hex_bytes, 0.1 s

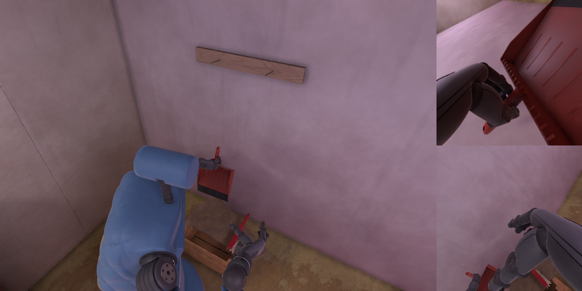R 101 847 564, -21 17 96, 95 27 17, 96, tips 17 -13 122, 29 106 123, 6 107 125, -18 107 121. L -26 1138 1244, 52 25 81, -85 5 53, 16, tips 17 -30 123, 25 -62 124, 6 -61 124, -14 -60 121. Camera 1780, -1 63 78, 100 1 0

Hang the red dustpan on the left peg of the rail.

8008008008008008000008008008008008008008008008008008008006D881A82480A7AD801FDA800800800800800800800800800800800800
